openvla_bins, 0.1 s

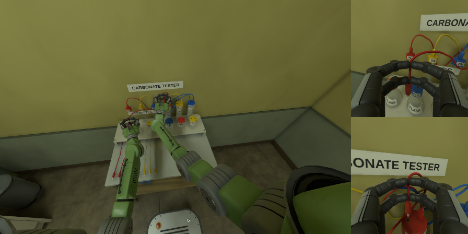R -81 -155 850, 9 -82 57, 99 1 -14, 0, tips 18 -10 132, 18 6 132, -18 5 131, -18 -11 131. L -306 21 777, -38 -62 68, 92 -27 27, 0, tips 18 9 132, 18 -6 132, -18 -8 131, -18 8 131. Base. Camera 827, 0 -69 -73

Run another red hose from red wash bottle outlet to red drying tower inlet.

128 129 129 128 128 128 1 128 128 128 128 128 128 128 128 128 128 128 128 128 128 128 128 128 128 0 128 128 128 128 128 128 128 128 128 128 128 128 128 128 128
